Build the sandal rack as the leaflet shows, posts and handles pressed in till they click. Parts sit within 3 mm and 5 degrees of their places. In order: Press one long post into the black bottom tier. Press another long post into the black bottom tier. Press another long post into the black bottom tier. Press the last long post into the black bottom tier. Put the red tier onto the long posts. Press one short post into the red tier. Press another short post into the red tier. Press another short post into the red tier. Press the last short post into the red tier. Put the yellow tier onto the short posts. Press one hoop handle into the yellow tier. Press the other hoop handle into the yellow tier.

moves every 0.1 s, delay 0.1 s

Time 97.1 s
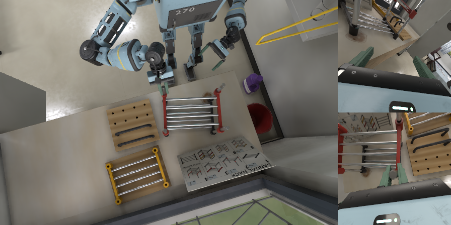C580 R488727312515582445404500473017e407706353 L546768370431525432428462558110e599757483

hold
R500516500
R500509500
R500502500503500500527
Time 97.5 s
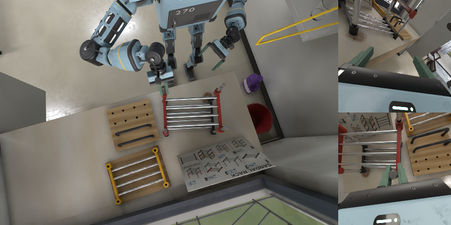C580 R487727312515582445404500473017e407707353 L546768370431525432428462558110e599757483

R500500500
hold
hold
hold
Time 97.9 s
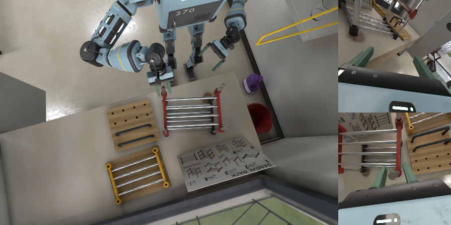C580 R487727312515583447404501473044e407707353 L546768369431525432428462558110e599757482

hold
R500498501
R499490503
R498479506
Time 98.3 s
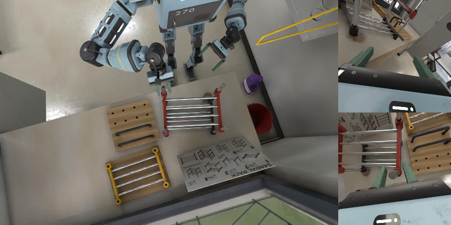C580 R487726312515584447404501473044e407707353 L546768369431525432428462558110e599757482

R497467508
R493459508500500501500
R483464503501501501500e493478501
R474476495501502500500
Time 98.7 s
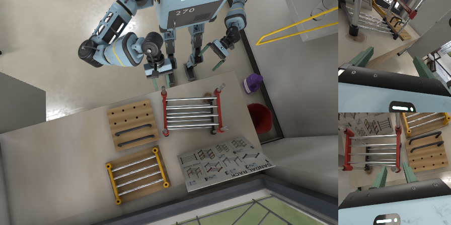C580 R485711315515584447404500473044e408701350 L546768369431525432428462558110e599757482

R468499485501503500500
R468522478501504500500
R470533475501504500500
R471535475501504500500
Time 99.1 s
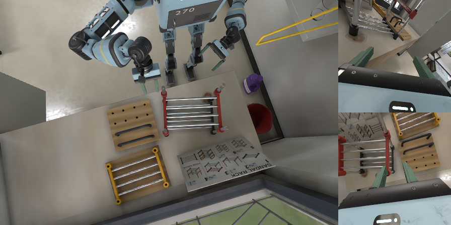C580 R472713308512584448402501478044e399697358 L546768370431525432428462558110e599757483

R472536476501503500500
R472536476501503501500
R472535476500503501500
R472536476500504500497
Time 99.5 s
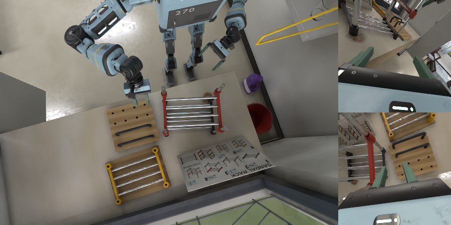C580 R459729297509585449402500483044e393699366 L546768370431525432428462558110e599757482

R472536476501504500500
R472535476501503500500
R472535476500503500500
R473535476500503500500
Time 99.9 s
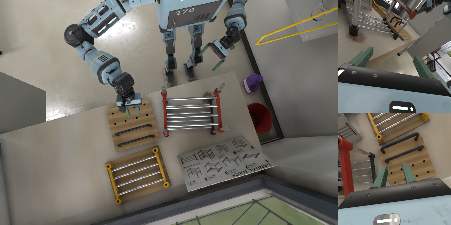C580 R447744286507586449401500488041e391702369 L546768369431525432428462558110e599757482

R474535477501503500500e504507496
R476531479501503500500
R481524483500503500500
R486517488
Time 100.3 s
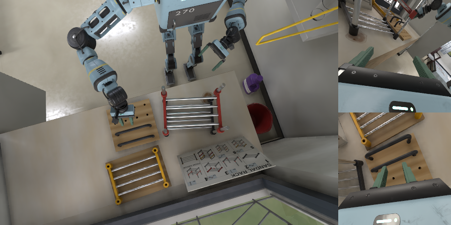C580 R436759276504587450400501492041e392705368 L546768369431525432428462558110e599757483

R493509495
R498503499
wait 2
B500499500
B501496502
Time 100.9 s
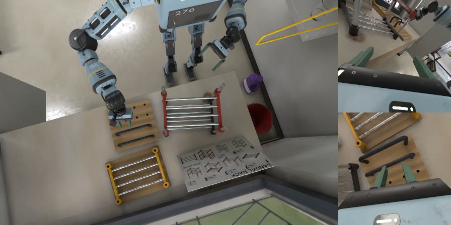C580 R433762274504586450400500493041e393707368 L546768369431525432428462558110e599757482

B502493504
B503489505
B504485506
B505482508
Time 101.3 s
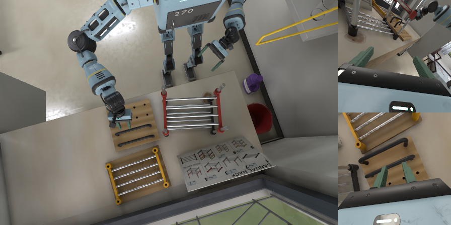C580 R432762272504586450400500492041e391707365 L545768368432525431427462558110e596757482

B506479510
B507475512
B507472513
B508470514
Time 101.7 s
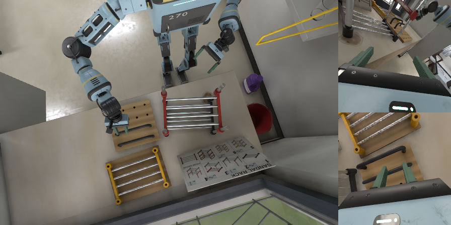C580 R429762264506586450401500489041e385707357 L539768365434525429426462555110e587757479

B509468515
B509466516
B510465517
B510464517
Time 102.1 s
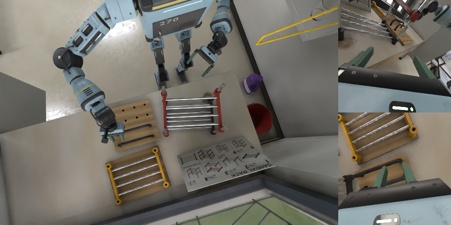C580 R425762253508586450401500485041e377707344 L529768358437525426423462552110e572757475

B510463517
B510462518
B511462518
B511462518
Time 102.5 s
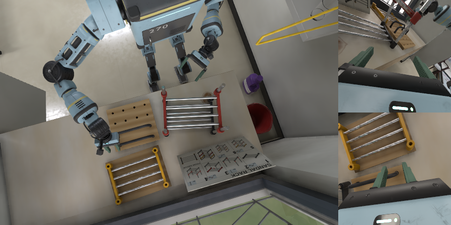C580 R420762240511586451402500479041e367707328 L519768351442525423421462548110e555757470

B510463517
B510464517
B510465516
B509467516
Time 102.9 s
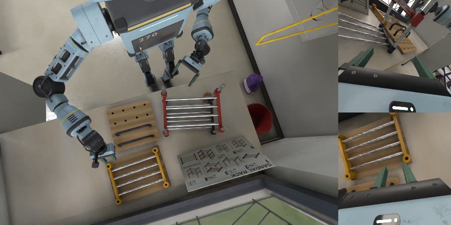C580 R415762225514586452404500474041e357707307 L507768341446525419418462543110e535757461

B508470515
B508472513
B507474512
B506477511
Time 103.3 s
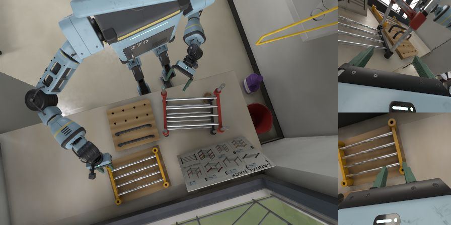C580 R413762215515586452405500470041e352707297 L501768334449525417416462540110e526757457

B505480509
B504484507
R501499501500500501500 B503487506
B502491504
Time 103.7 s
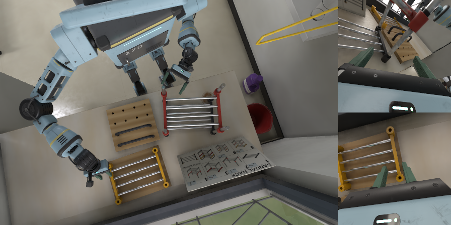C580 R411762207517587453406501467041e348707288 L495768329452525416415462537110e517757452

B502495503
hold
hold
hold
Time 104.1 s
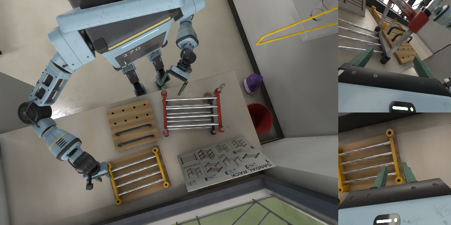C580 R411762205517587453406500466041e348707285 L494768328453525416415462536110e514757451

hold
hold
hold
hold
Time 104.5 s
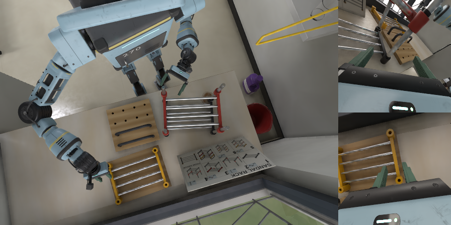C580 R411762205517587453406500466041e348707285 L494768328453525416415462537110e514757451

R502511496
R503523491500501500500
R504534488
R505536486500501500500
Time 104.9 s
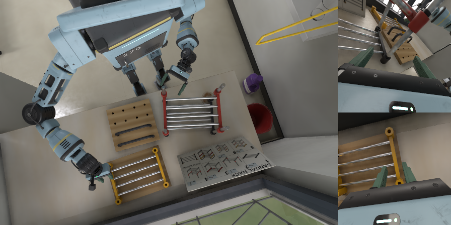C580 R412769203516587453406500467041e350710284 L494768328453525416415462537110e514757451

R505533487
R504525488
R503522489
R503521489
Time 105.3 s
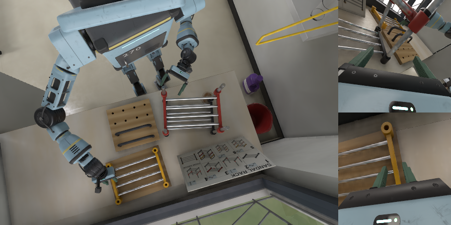C580 R414782197516587453405500468041e358717282 L494768328453525416415462537110e514757451

R503520489
R503516490
R502509495
hold
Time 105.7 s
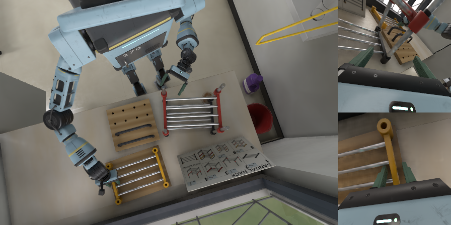C580 R416790193516587453405500467041e365722280 L494768328453525416415462536110e514757451

hold
R500500500500500500460
hold
hold
hold
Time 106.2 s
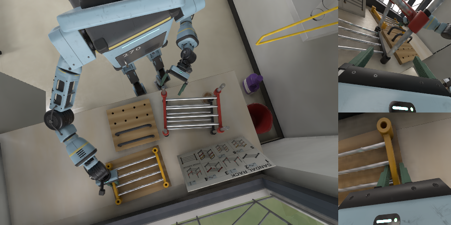C580 R416790193516587453405500467019e366722280 L494768328453525416415462537110e514757451

hold
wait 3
R500488500
R500476500
R501461499
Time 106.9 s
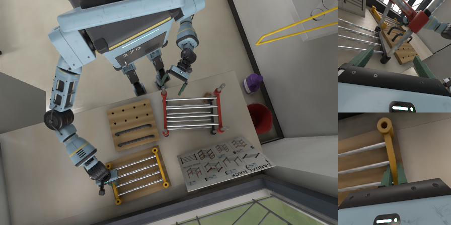C580 R416789193515587453405499467014e365722280 L494768328453525416415462536110e514757451

R501452501e487479497
R500447500e487477497
R501448500e490480497
R501450501e492483497
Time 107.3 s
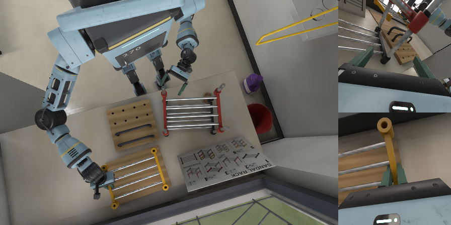C580 R416769192515587452406498467014e360713279 L494768328453525416415462537110e514757451

R501447500e494482496
R500446500e496482496
R501447500e499483496
R501447500e501483495
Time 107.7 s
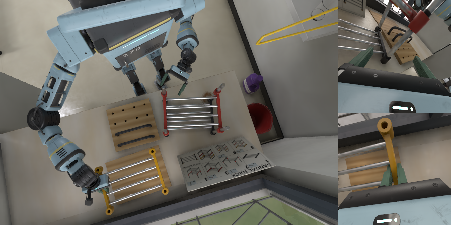C580 R416747193515587453406498467014e358706277 L494768328453525416415462537110e514757451

R502448501e502484495
R502449504500501499500e502484495
R503450510
R505455521500502498500
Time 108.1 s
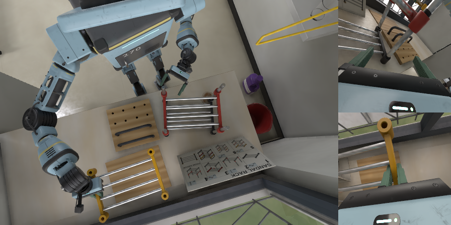C580 R416722194514587452405498468014e359697274 L494768328453525416415462536110e514757451

R507461531500503498500
R509474540501504499500
R511485546501504499500
R511493550501504499500
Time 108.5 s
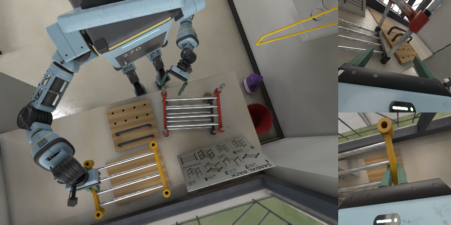C580 R419708209512587451404498473014e356693276 L494768328453525416415462537110e514757451

R511498551501504498500
R511500550501504498500
R512500551501504498500e495498503
R512500549501504498500e499497501
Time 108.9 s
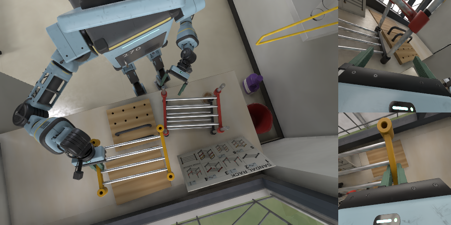C580 R423706228509586450402498479014e353693277 L494768328453525416415462537110e514757451

R511500545501504498500e501495499
R509500536501503499500e501492498
R506501525501502499500e500491499
R504500514e498494500
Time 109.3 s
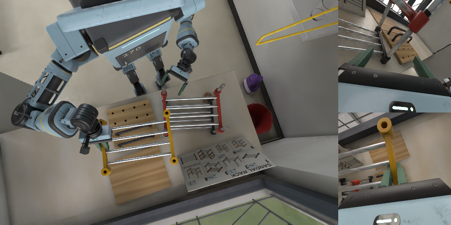C580 R427706247506586450401498485014e354691277 L494768328453525416415462537110e514757451

hold
hold
R501498500500500498500
R501499500500500497500
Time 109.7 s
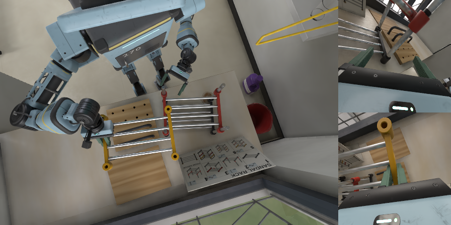C580 R428706250506587450401498486014e354689276 L494768328453525416415462537110e514757451

hold
B500501500
B499504499
B499507499
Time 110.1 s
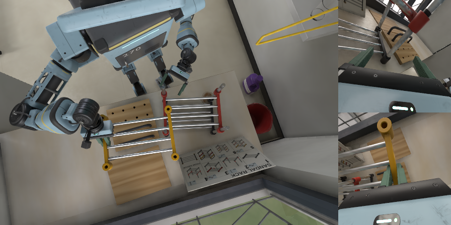C580 R428706250507587450401499486014e354690277 L494768328453525416415462537110e515757451

B498511498
B498516498
B497519497
B496522496
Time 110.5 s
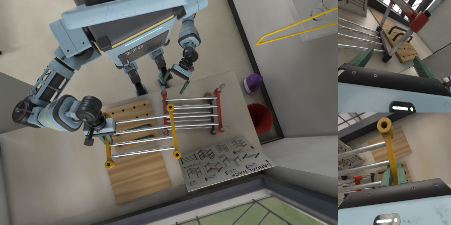C580 R430707253506587450401499486014e357690280 L497768331452525416415462537110e519757454

B496525496
B496529496
B495531495
B495533494
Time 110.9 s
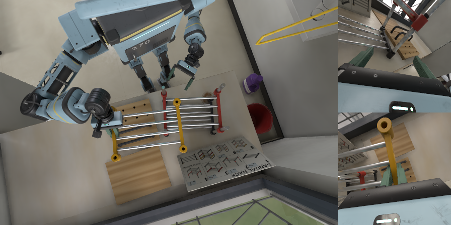C580 R437707260506587450401499487014e364690288 L505768337451525416415462538110e528757460

B494535494
B494536494
R501498501500500498500 B494537494
B494538494
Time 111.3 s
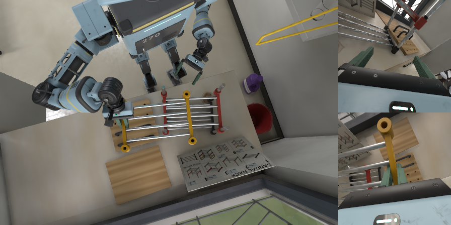C580 R447706270505587450401499489014e374690300 L517768346450525417416462539110e541757468

B494538494
B494538494
B495537494
B495536494
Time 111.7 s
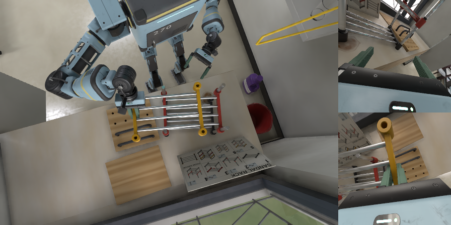C580 R459706281504586450400499491014e386689312 L529768355448525418417462541110e556757477

B494535495
B494533495
B495530495
B496528495
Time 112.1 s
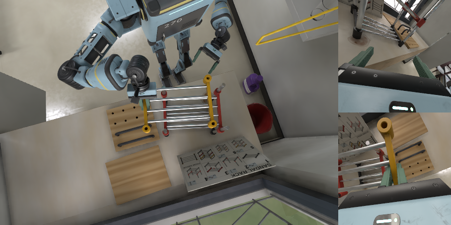C580 R469706291503586450400499492014e397690322 L541768364447525419418462542110e570757485

B496526496
B497523496
B497519497
B497515498
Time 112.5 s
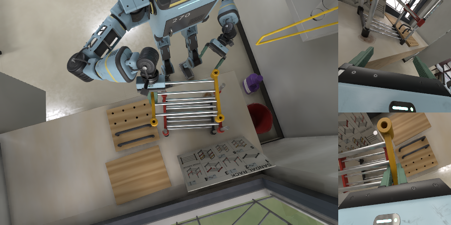C580 R477706298503586450400499494014e405690330 L550768370446525420418462544110e580757491

B498511498
B499508498
hold
hold
